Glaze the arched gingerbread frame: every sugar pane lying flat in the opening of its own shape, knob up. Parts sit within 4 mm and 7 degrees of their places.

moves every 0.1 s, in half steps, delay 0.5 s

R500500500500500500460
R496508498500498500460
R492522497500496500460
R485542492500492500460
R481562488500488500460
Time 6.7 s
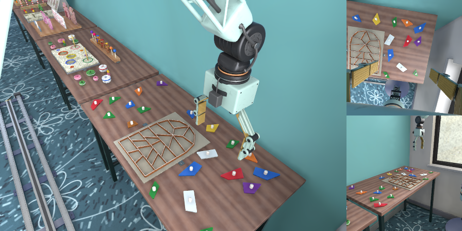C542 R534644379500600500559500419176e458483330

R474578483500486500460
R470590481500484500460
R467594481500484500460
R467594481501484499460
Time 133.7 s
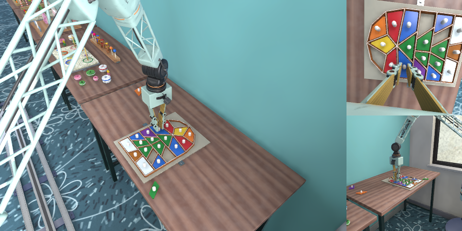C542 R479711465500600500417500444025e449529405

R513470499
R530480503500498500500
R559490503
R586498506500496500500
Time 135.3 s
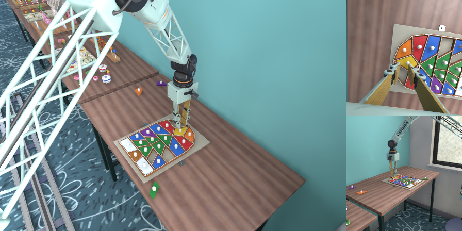C542 R508706466499600499419499441030e465534400

B500530500
B500538500
B500546500
B501552500
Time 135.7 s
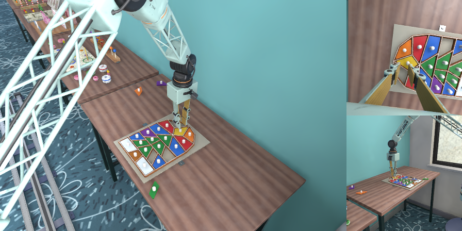C542 R508706467500600500419500441030e465534401

B501557499
B500562499
B500566499
B500568500
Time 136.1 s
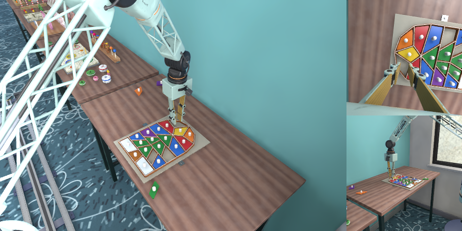C542 R501706476500600500419500441029e458534410

B500569500
B501569500
B501568500
B500566499
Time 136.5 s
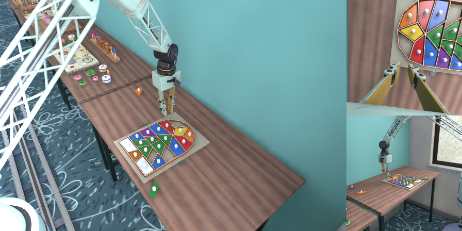C542 R488706494500600500419500441030e445534428

B500562499
B500558500
B500552500
B500545500
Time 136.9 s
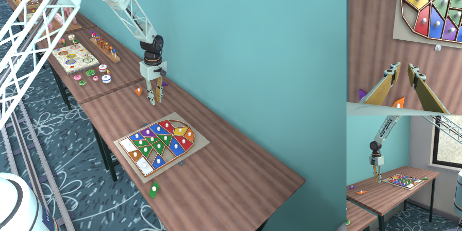C542 R471706518500600500419500441030e428534452

B500538500
B500531500
B500522500
B500513500
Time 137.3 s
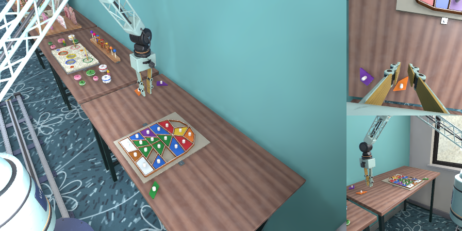C542 R456706539500600499419500441029e412534473

hold
hold
hold
hold
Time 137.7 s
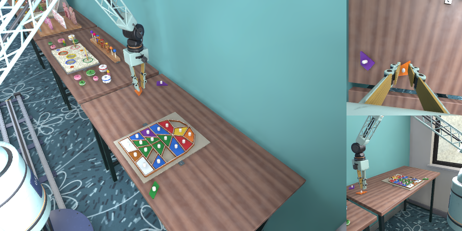C542 R446706552500600499419500441029e402534486

hold
R498500504
R495502507
R495514507
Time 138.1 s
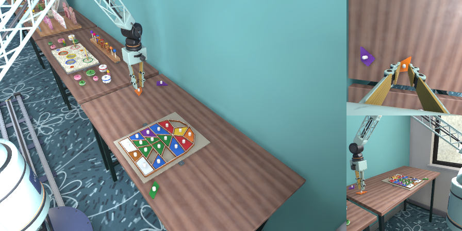C542 R444706555500600499419500441030e401534489

R497528503
R500532500
R500524500
R500512500
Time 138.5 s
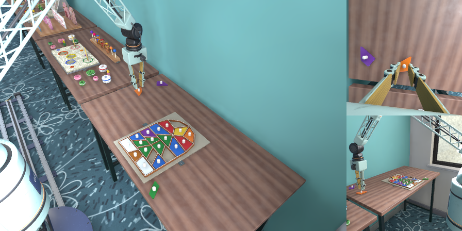C542 R444706555500600500419500441030e401534489

hold
hold
R500498500500500500482
hold
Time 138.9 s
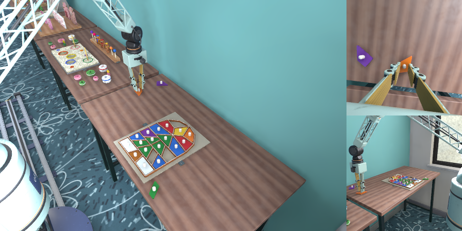C542 R443711556500600499419500441030e401537491

hold
hold
hold
hold
R500498500
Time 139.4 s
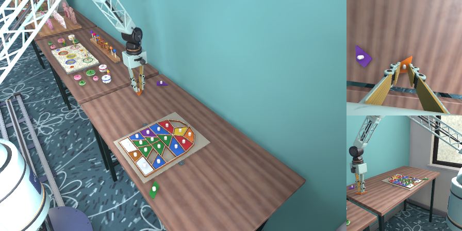C542 R443712556500600500419500441029e402538491

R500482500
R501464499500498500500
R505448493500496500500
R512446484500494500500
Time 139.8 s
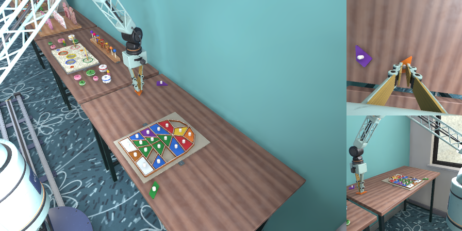C542 R443712556500600500419500441013e402538491

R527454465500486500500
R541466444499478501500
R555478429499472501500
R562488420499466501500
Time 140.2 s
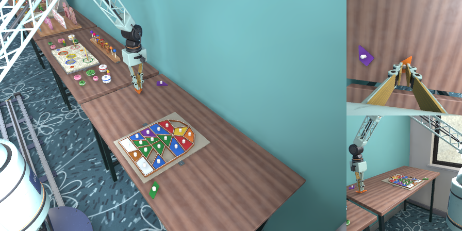C542 R444707555500600500420500441013e401536490

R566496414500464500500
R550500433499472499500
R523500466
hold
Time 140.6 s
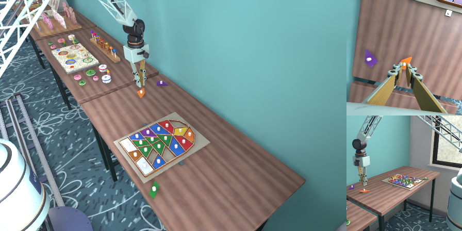C542 R450698547500600500427500431013e402528483

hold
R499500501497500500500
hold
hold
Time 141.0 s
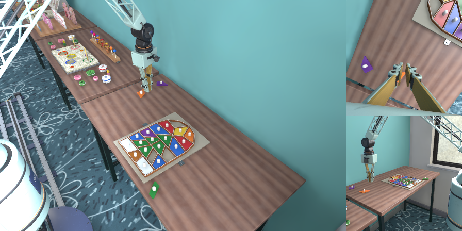C542 R461697532500600501444501417011e410524473

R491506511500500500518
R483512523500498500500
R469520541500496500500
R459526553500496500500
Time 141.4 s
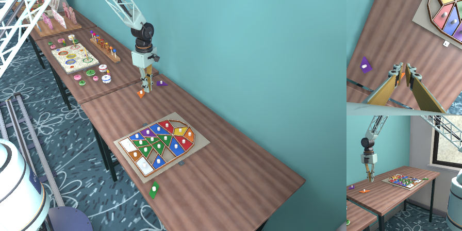C542 R461697532500600500444500417011e410524473

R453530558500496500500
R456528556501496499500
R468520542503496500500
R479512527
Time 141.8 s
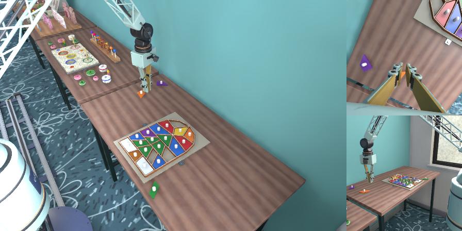C542 R459699535500600499445500417018e410525475

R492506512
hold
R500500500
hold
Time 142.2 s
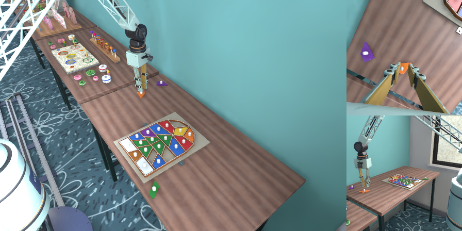C542 R451704545500600499447499415030e405531483

R500502500
R500516500
R500528500500498500500
R500532500
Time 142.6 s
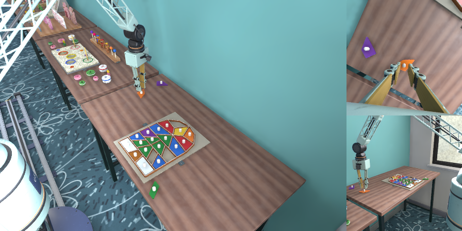C542 R448706549500600500448500415029e404533486

R501524501500500500482
R501512501
R500504500
hold
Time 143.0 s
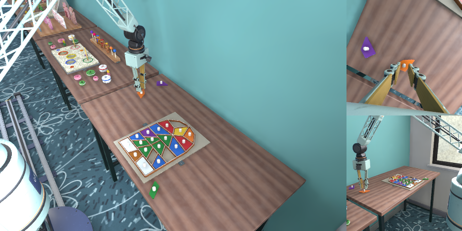C542 R448708549500600500448500415029e404533486

R500496500
R500482500
R501462499
R506448492500496500500
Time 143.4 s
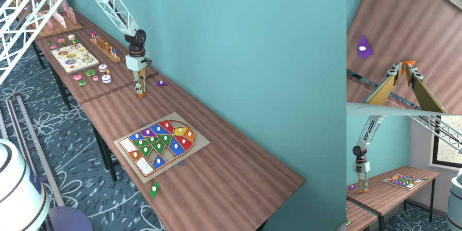C542 R448712549500600500448499414018e405537488

R514446482500492500500
R528456462500482500500
R541466444500474500500
R556480428499466501500
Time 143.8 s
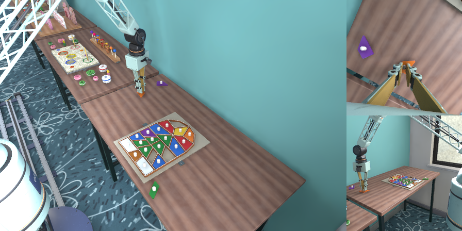C542 R448710549500600500448500414013e405536487

R564488418499460501500
R567496413499458501500
R568500412500456500500
R568502412499456499500
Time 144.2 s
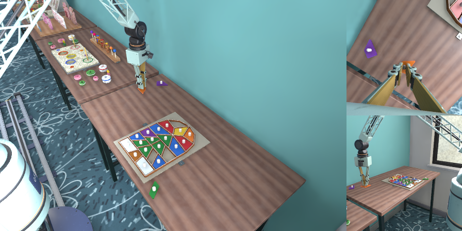C542 R452700544500600500456501410013e404528481

R568500412499456499500
R567498413499458499500
R567500413496458498500
R566502411496458498500
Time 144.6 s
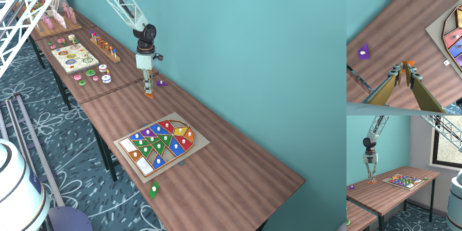C542 R465698527499600501484501401013e412524471

R567506413497456497500
R567508410499456499500
R567510413499458499500
R562514423499462499500
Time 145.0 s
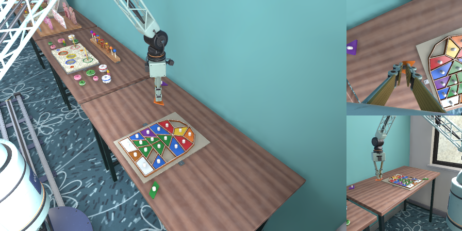C542 R477698510499600502511502401013e421522459

R552516432497468497500
R537518451497476497500
R523516469497484497500
R512508486
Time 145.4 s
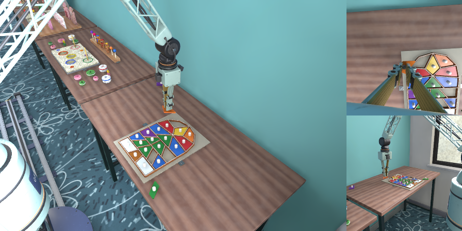C542 R493699490499600501545502411013e431523448

hold
R500500500499500499500
R499500501
hold
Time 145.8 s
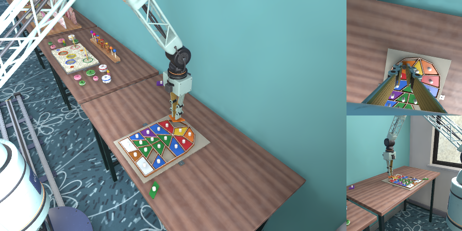C542 R502702477499600501563502423013e438525440

hold
hold
R503516500
R503530500
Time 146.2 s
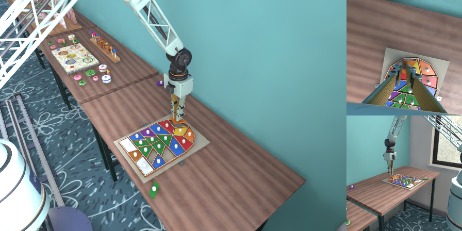C542 R503703475500600501565501424013e439526439

R503536500
R500526500499500499500
R499518499
R499516501500500500517
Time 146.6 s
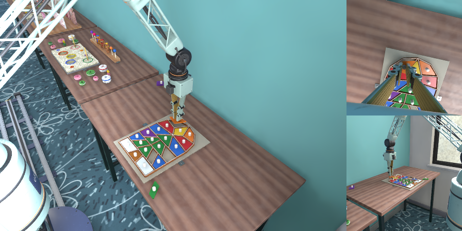C542 R503703476500600500565500424013e439526439

R500506500
hold
hold
R500498500
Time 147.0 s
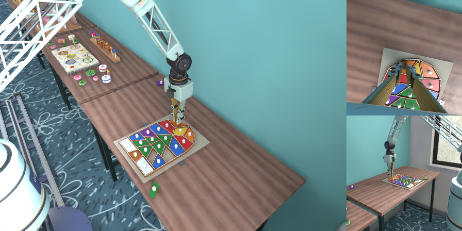C542 R504709476500600500565500424013e442530441

R500486500
R499470499
R498462491
R494466478
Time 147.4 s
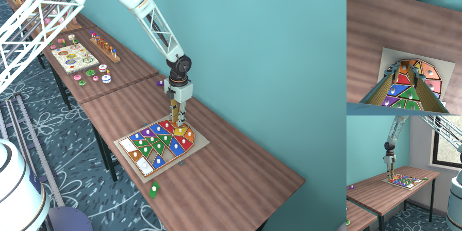C542 R504711476500600500565500424030e443531441

R490474456
R482480435
R478488415500502500500
R474494402
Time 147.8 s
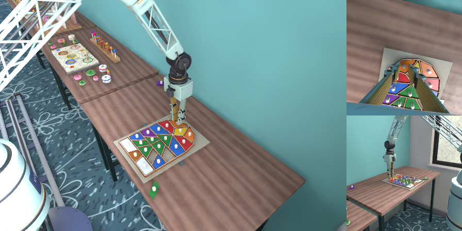C542 R503707475500600500565500424030e441529441

R473496395499502501500
R473500395
R472500396497502503500
R472500396497504503500
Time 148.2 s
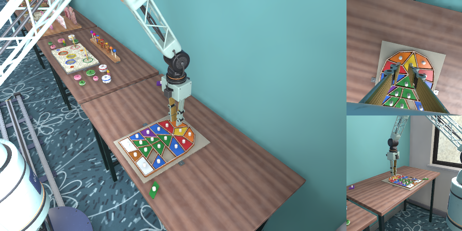C542 R501702465500600500565500424030e439523435

R474500397
R473500395
R472500396496502501500
R472500396
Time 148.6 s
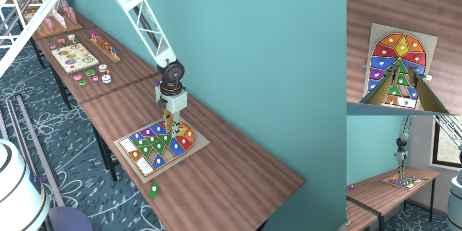C542 R495701444501600501564500423030e438516422

R474502397499502501500
R474504397499504501500
R473508395
R473510398496502501500
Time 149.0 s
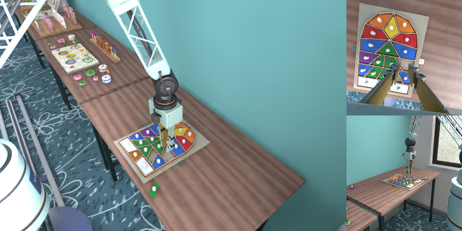C542 R489701422500600501562501422030e438511409

R475514407
R479514420496502501500
R485516441
R491514463
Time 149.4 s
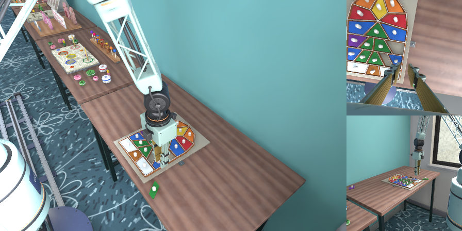C542 R484701403501600502561501421030e438508395

R497510484
hold
hold
hold
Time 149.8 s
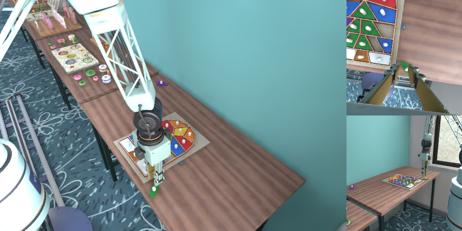C542 R478704382500600501560501420030e439508381

R500514500
R500528500
R500532500
R500524500
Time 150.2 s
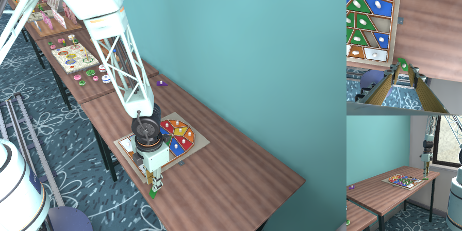C542 R477706379500600500560500420030e441509378

R500512500
hold
hold
R500500500500500500482
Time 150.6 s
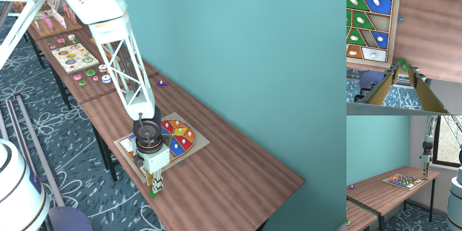C542 R477710379500600500560500420030e443511379

hold
R500500500
hold
hold
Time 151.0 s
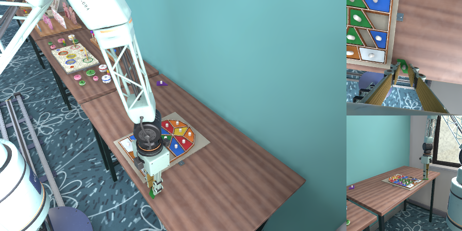C542 R477712379500600500560500420030e445514379

hold
R500498500
R500484500
R500468503
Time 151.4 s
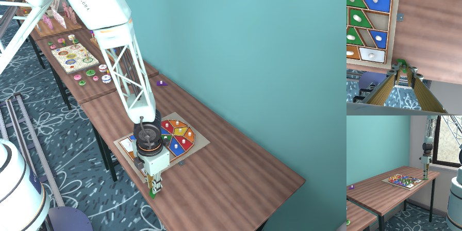C542 R477712379500600500560500420014e445514379

R498458510
R499456520
R495462542
R494470565
R491486586500502500500
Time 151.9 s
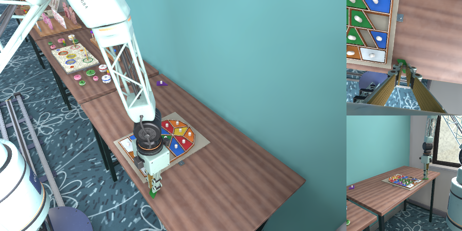C542 R477710379500600500560500420013e445513379

R489494596
R487500603
R489504601
R489508593
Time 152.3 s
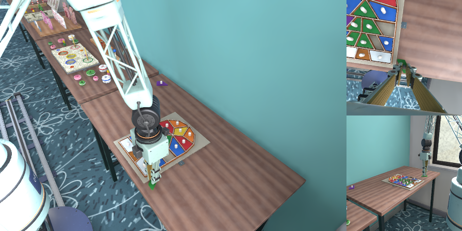C542 R476702385500600500559500420013e438506382

R491510580
R493510558
R495508537504502502500
R498504518
